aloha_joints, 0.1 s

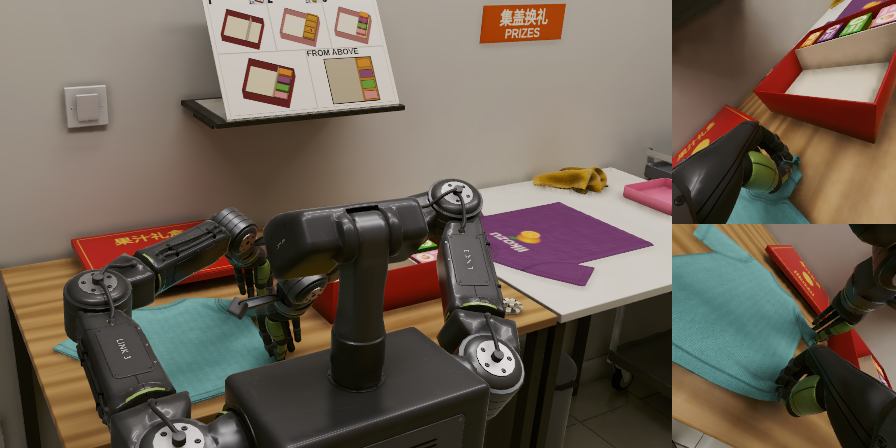R joints 119 28 -101 129 77 -90 98, 390 -76 24, -1 -15 -99, 100 -1 0, 0, tips 16 44 122, 21 57 125, 4 55 124, -12 52 122, -27 54 110. L joints 101 5 -91 71 80 -57 42, 564 -132 40, -1 -14 -99, -84 54 -7, 0, tips 16 -44 122, 21 -57 125, 4 -56 124, -13 -52 122, -27 -54 109. Torso joints 242. Base. Camera -644 434 731, 80 -47 -37, -50 -87 4
[1.768, 0.082, -1.584, 1.247, 1.404, -0.990, 0.725, 0.00, 0.016, -0.044, 0.122, 0.021, -0.057, 0.125, 0.004, -0.056, 0.124, -0.013, -0.052, 0.122, -0.027, -0.054, 0.109, 2.079, 0.485, -1.757, 2.245, 1.342, -1.575, 1.705, 0.00, 0.016, 0.044, 0.122, 0.021, 0.057, 0.125, 0.004, 0.055, 0.124, -0.012, 0.052, 0.122, -0.027, 0.054, 0.110, 0.242, 0.000, 0.000, 0.000]

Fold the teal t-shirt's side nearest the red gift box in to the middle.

[1.773, 0.024, -1.619, 1.202, 1.378, -1.026, 0.714, 0.01, 0.017, -0.052, 0.118, 0.020, -0.048, 0.122, 0.004, -0.055, 0.123, -0.013, -0.053, 0.122, -0.027, -0.054, 0.109, 2.044, 0.567, -1.747, 2.289, 1.296, -1.510, 1.727, 0.00, 0.017, 0.054, 0.118, 0.021, 0.049, 0.122, 0.004, 0.053, 0.123, -0.012, 0.053, 0.122, -0.027, 0.054, 0.110, 0.242, 0.000, 0.000, 0.000]
